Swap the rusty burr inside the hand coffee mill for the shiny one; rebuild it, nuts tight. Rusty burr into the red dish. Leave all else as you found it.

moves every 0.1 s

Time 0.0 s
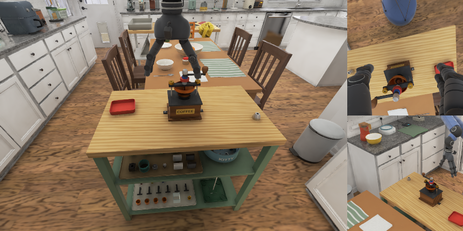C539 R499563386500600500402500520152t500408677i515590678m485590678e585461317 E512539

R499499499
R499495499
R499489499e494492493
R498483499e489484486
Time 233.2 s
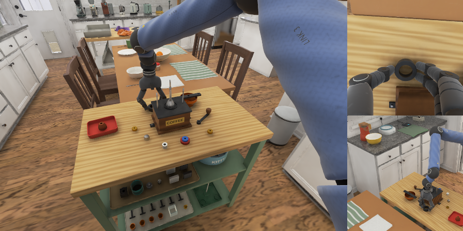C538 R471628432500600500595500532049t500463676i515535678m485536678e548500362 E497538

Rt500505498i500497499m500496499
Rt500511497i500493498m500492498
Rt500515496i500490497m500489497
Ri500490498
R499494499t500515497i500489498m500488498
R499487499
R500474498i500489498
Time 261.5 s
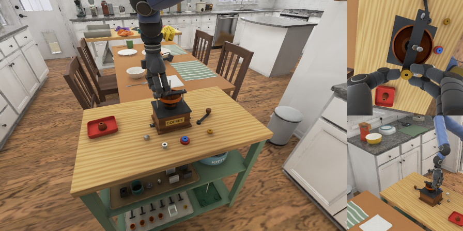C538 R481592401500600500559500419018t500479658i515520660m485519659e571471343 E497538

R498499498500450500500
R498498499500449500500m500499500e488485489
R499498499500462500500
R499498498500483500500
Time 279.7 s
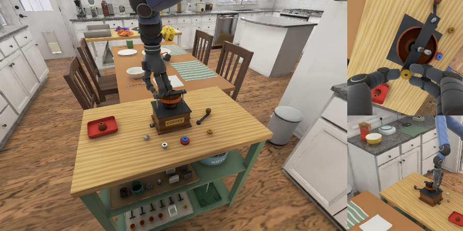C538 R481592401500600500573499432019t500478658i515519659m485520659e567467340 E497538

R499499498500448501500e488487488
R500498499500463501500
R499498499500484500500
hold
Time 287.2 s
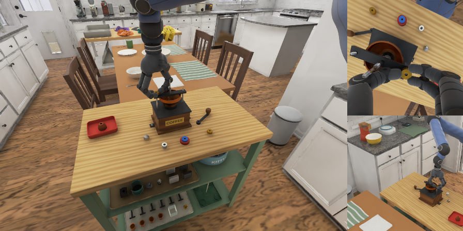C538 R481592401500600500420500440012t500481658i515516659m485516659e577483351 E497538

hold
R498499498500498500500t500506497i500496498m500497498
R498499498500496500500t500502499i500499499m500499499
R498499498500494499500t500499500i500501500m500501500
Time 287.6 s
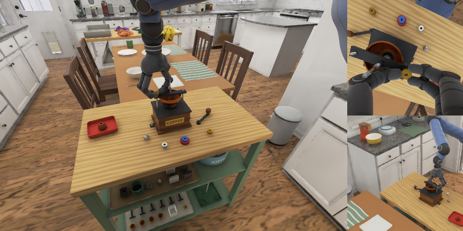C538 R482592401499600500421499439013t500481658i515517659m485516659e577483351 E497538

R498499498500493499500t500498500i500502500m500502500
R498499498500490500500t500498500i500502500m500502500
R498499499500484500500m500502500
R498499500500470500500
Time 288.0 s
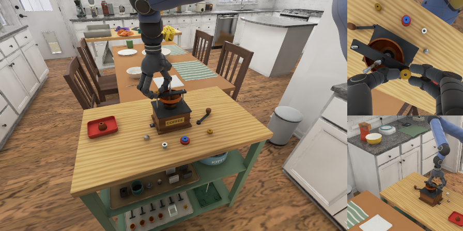C538 R482592400500600500429500430018t500478658i515519659m485518659e576482350 E497538

R498499499500456500500e493488493
R498499499500450500500
R498498499500449500500e492485490
R499499499500450501500
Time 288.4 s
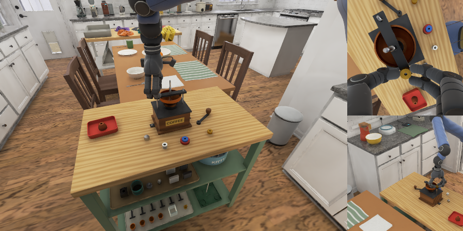C538 R481593401500600500494500400019t500478658i515519660m485519659e573476346 E497538

R499498499500449501500e492485489
R499499499500449500500
R498498499501449500500
R498499498500449500500m500501500
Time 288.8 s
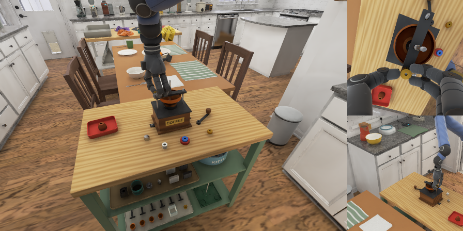C538 R481593401500600500557499418019t500478658i515519660m485519659e569469341 E497538

R500498499500449500500e488485488
R499499499500452501500
R499498498500471501500i500501500
R499499499500490500500
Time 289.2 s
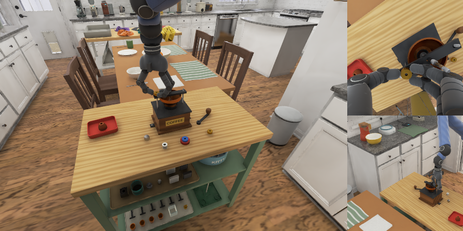C538 R481593401500600500597500475019t500478658i515520660m485520660e565463337 E497538

hold
R499499499
Rt500505500i500496500m500496500
R499498499500502500500
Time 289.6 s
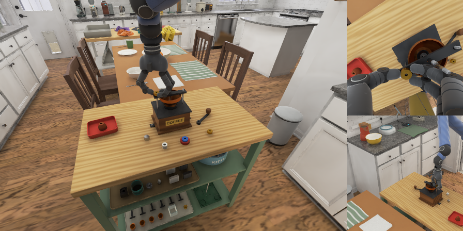C538 R481593401500600500598500478020t500478658i515520660m485520660e565463337 E497538

R499499499500503500500t500501500i500499500m500499500
R500499499500505500500t500505497i500496498m500496498
R500499499501507500500t500512493i500491495m500491495
R499499499501510500500t500516490i500488493m500488493
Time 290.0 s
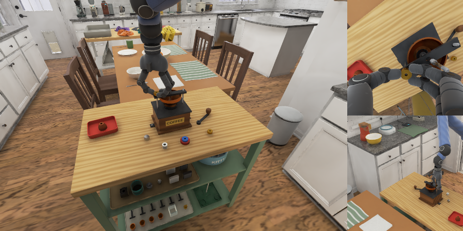C538 R481593401500600500596500471013t500481658i515516659m485517659e565464337 E497538

R499498499500516500500t500514491i500491495m500489494
R499498499500531500500t500515492i500490496m500488495e514522518
R500498499500544500500t500513493i500491496m500489495
R500498499500550500500
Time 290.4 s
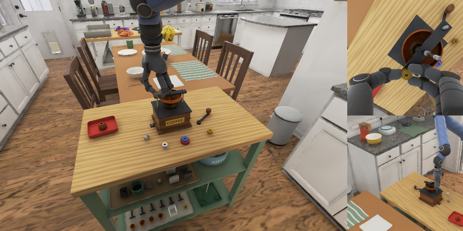C538 R481593401500600500575500434011t500482658i515515658m485517659e571471342 E497538

R500498498500551499500t500511494i500493497m500490496
R499498498500549499500i500494497m500491496
R499499498500546500500t500510495i500494498m500492497e505512509
R499499497501544500500t500509495i500494498e502506504
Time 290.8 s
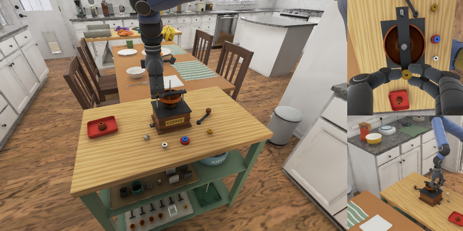C538 R481593401500600500512500401012t500482658i515516659m485517659e574477347 E497538

R499498497501546499500i500495498m500493497
R499499497500549499500t500508495e505515510
R499499498500551500500i500496498m500494497
R498499498500550500500t500508496e505516510
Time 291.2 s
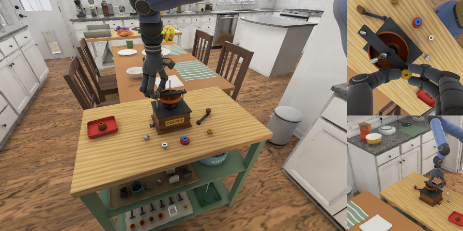C538 R482593401500600500444500417012t500481658i515516659m485517659e577482350 E497538

R498499498500536500500
R498499498500516499500
hold
hold
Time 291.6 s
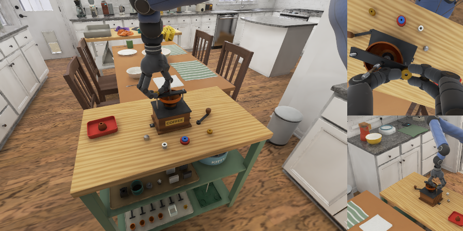C538 R482593401500600500420500440012t500481658i515516659m485517659e577484352 E497538

R497499498500497500500t500505497i500497499m500496498e498498499
R497499498500496500500t500501500i500499500m500499500e496494497
R497499498500495500500t500499500i500501500m500501500e496495497
R498499499501493500500t500498500i500503500m500503500
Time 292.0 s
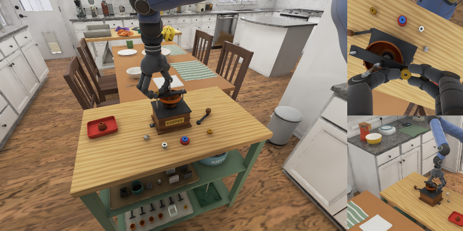C538 R481593400500600500422500437015t500479659i515516659m485517660e576482350 E497538

R498499499501489500500
R498499499500484500500
R498499499500471500500
R498499500500457500500e492488493
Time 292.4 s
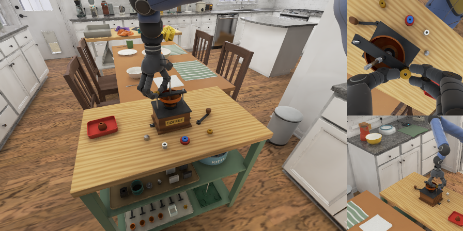C538 R481593401500600500441500419019t500477659i515519659m485519659e576480349 E497538

R499499499500451500500
R498498498500450500500t500500499
R499499499500450500500e490486491
R499499500500450500500
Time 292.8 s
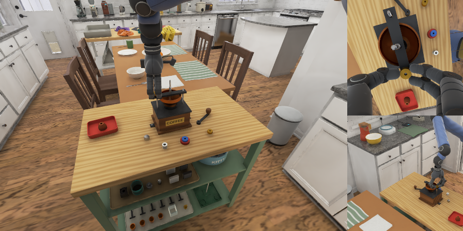C538 R481593401500600500512500401019t500478658i515519659m485519659e572474345 E497538

R498498499500450500500
R498498499500450500500e489487489
R499498499500451501500
R499498499500454501500
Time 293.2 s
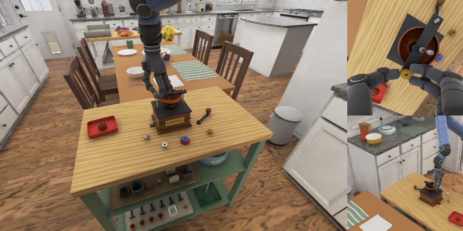C538 R481592401500600500576500435019t500478658i515519659m485519659e568467340 E497538

R499499499500471500500e492491494
Rt500500501i500501500
R499499499500499500500
hold
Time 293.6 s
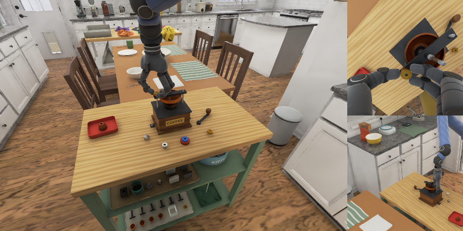C538 R481593401500600500590500456019t500478658i515520660m485520659e565465338 E497538

Rt500505500i500496500m500497500
Rm500496501
Rt500505500i500496501m500501501
Rt500502498i500499499m500499499
Rt500507495i500495496m500494496
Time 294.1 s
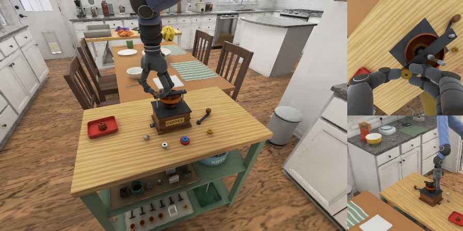C538 R481593401500600500590500456015t500481659i515518661m485519661e565465338 E497538

Rt500512492i500491494m500489494
R499499498501501500500t500509495i500493497m500492497
R500498498501510500500t500509495i500493497m500492497
R500498499500521500500
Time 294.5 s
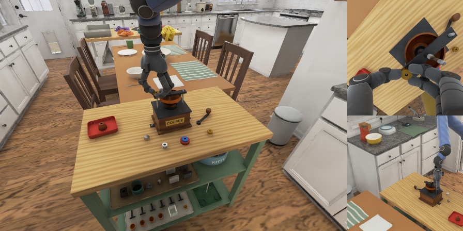C538 R481593401500600500587500451013t500482658i515517659m485517659e566465338 E497538

R500498499500535500500t500511494i500492496m500491496
R500498499500545500500t500512493i500491496m500490495e509516512
R500499498500549500500t500513493i500490496m500489495
R499498498500550499500t500514493i500490496
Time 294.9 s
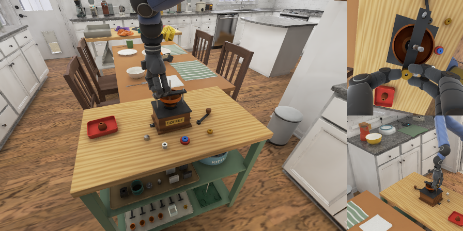C538 R481593401499600500544500410012t500482658i515516659m485516659e571470342 E497538

R499498498500550499500t500514492e507516513
R499499498500550499500
R499499498501550500500
R499499498501549500500e507517511
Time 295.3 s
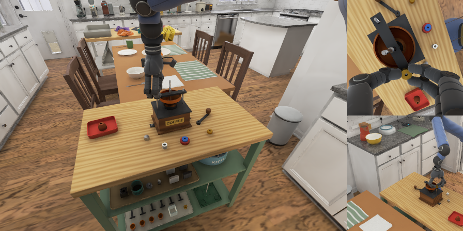C538 R481593401500600500471500404011t500482658i515515659m485516659e575478347 E497538

R498499497500549499500
R498498497500547499500
R498499498500530500500
Re499503502
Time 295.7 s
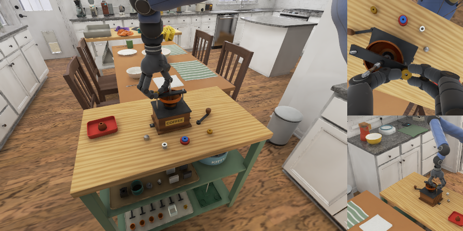C538 R482593400500600500422500437011t500482658i515515659m485516659e577483351 E497538

hold
hold
R497498498t500511494i500493496m500492496
R497497498t500504498i500497499m500497499
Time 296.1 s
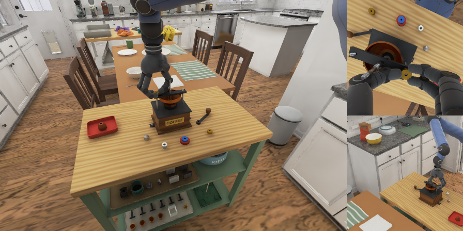C538 R481593400500600500420500440012t500481658i515515659m485516659e577482350 E497538

Rt500499500i500501500m500501500
R498495499t500498500i500502500m500502500
R498491499t500498500i500503500m500503500e496494497
R499485499t500497499i500504499m500504499e494486491
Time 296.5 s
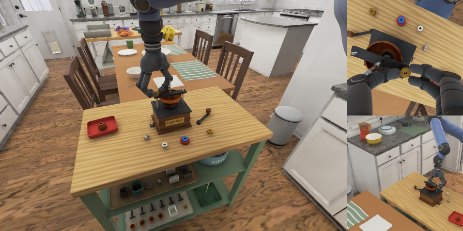C538 R481590400500600500420500440018t500478659i515518660m485518659e577481349 E497538

R499477499t500491501i500510500m500509500e492478486
R499469499t500493500e494479485
R500468499t500496500m500506501e496484488
R502472498500499500500
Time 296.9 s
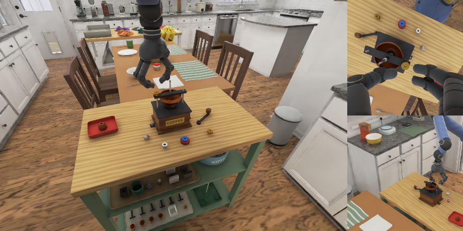C538 R482578401500600500420500439033t500471659i515527660m485527660e575472343 E497538

R507478497500497500500
R513486495500493500500
R524498492500489499500
R534508490500485499500
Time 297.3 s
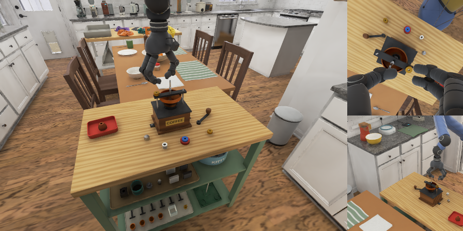C538 R490575398500600500429500430034t500471659i515527660m485527660e580468339 E497538

R539517489500482500500e534502493
R540521489500482500500
R539525489500482500500e538514499
R539528488499482500500e539519501
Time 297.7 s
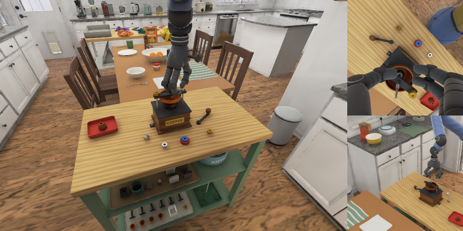C538 R507585394500600500450500413034t500471659i515527660m485527660e596471336 E497538

R539531489499482500500
R539532489500482499500
R537534488500483499500
R536534489500484500500e530516497
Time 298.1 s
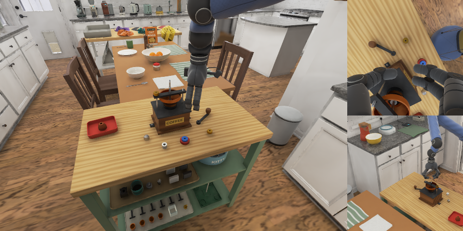C538 R524600390500600500475500403034t500471659i515527660m485527660e611478335 E497538

R535536490500484500500e530519499
R533537490500485500500e532527502
R529539491500487500500e533539507
R525539492500489500500e530542509
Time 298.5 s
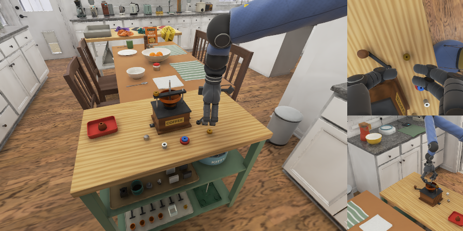C538 R538617386499600500496500400034t500471659i515527660m485527660e625489336 E497538

R517533494500492499500e520532508
R509524496500496499500e509519506
R502514498500498499500
R499506499
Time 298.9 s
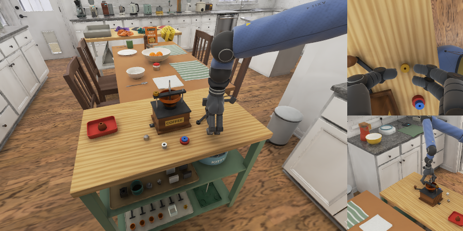C538 R541627385500600500502500400034t500471659i515527660m485527660e629498338 E497538

hold
hold
R500499499
hold
hold
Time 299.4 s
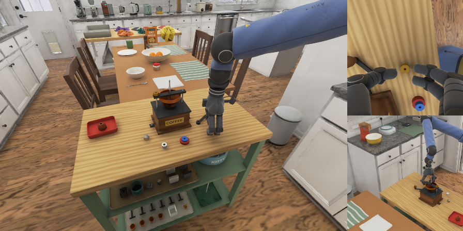C538 R541627385500600500502500400034t500471659i515527660m485527660e629498338 E497538

R499504500
R500510500
R500514500
R499514500
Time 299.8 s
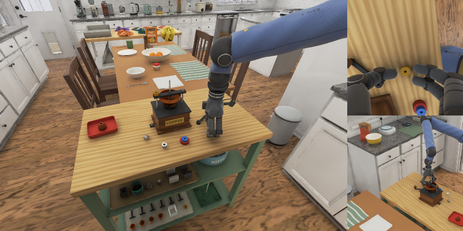C538 R542631385500600500502500400034t500471659i515527660m485527660e629501340 E497538

R499510499
R499505499
hold
hold
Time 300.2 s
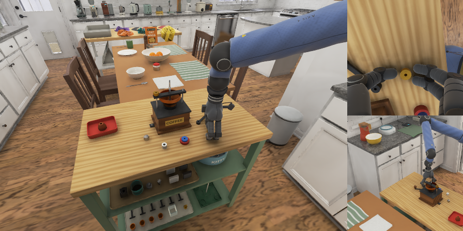C538 R541635386500600500502500400034t500471659i515527660m485527660e629503341 E497538

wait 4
R500498500
hold
hold
hold
Rt500510500i500492500m500492500
